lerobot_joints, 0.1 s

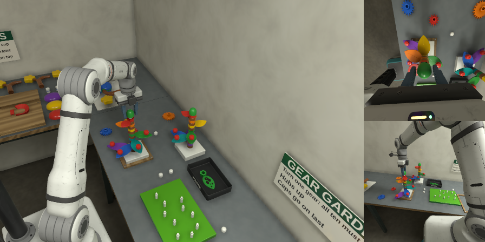R joints -45 29 88 0 63 138, 464 407 263, 0 0 -100, 100 -5 0, 44. Torso joints 516. Base. Camera 65 -543 1037, 46 63 -62, 83 -56 4
{"j1.pos": -45.1, "j2.pos": 28.7, "j3.pos": 88.0, "j4.pos": 0.1, "j5.pos": 63.2, "j6.pos": 137.8, "grip.pos": 40, "t1.pos": 516.0, "forward.pos": 0.0, "left.pos": 0.0, "turn_left.pos": 0.0}

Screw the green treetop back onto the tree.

{"j1.pos": -45.2, "j2.pos": 28.4, "j3.pos": 88.6, "j4.pos": 0.2, "j5.pos": 62.5, "j6.pos": 109.3, "grip.pos": 40, "t1.pos": 516.0, "forward.pos": 0.2, "left.pos": 0.0, "turn_left.pos": 0.0}
